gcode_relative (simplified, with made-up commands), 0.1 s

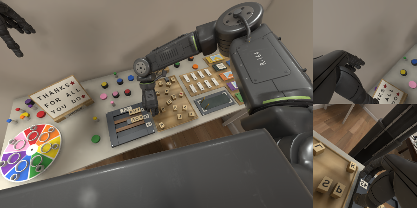R 363 -55 83, 0 1 -100, -100 2 0, 32, tips 12 17 104, 20 62 106, 5 61 105, -8 34 54, -18 33 49. L 482 260 392, 0 0 -100, -100 0 0, 81, tips 13 10 103, 18 -89 104, 3 -90 105, -11 -90 102, -24 -88 86. Base. Head -13 61. Camera 118 -13 589, 47 -10 -88, -22 -98 0

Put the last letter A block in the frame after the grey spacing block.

T1 G91 G1 X2.0 Y-22.8 Z-5.2 A0.1 B0.0 C-1.0 S32.0
